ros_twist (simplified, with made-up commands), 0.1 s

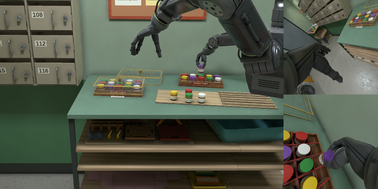R 544 -640 101, 0 0 -100, 88 -47 0, 32, tips 13 16 104, 20 60 105, 5 60 105, -8 35 47, -18 35 43. L 462 235 349, 0 0 -100, -100 0 0, 81, tips 13 10 103, 18 -89 104, 3 -90 105, -11 -90 102, -24 -88 86. Base. Camera -62 1192 581, 47 -82 -34, -87 -50 1

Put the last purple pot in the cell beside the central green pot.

right_twist: {linear: {x: 0.001, y: 0.000, z: -0.098}, angular: {x: 0.00, y: 0.00, z: 0.00}}
right_gripper: {position: 0.017}
right_thumb: {thumb_x: 0.000, thumb_y: 0.000, thumb_z: 0.000}
right_index: {index_x: 0.000, index_y: 0.000, index_z: 0.000}
right_middle: {middle_x: 0.000, middle_y: 0.000, middle_z: 0.000}
right_ring: {ring_x: 0.000, ring_y: 0.000, ring_z: 0.000}
right_little: {little_x: 0.000, little_y: 0.000, little_z: 0.000}
left_twist: {linear: {x: 0.000, y: 0.000, z: 0.000}, angular: {x: 0.00, y: 0.00, z: 0.00}}
left_gripper: {position: 0.081}
left_thumb: {thumb_x: 0.000, thumb_y: 0.000, thumb_z: 0.000}
left_index: {index_x: 0.000, index_y: 0.000, index_z: 0.000}
left_middle: {middle_x: 0.000, middle_y: 0.000, middle_z: 0.000}
left_ring: {ring_x: 0.000, ring_y: 0.000, ring_z: 0.000}
left_little: {little_x: 0.000, little_y: 0.000, little_z: 0.000}
cmd_vel: {linear: {x: 0.000, y: 0.000}, angular: {z: 0.00}}
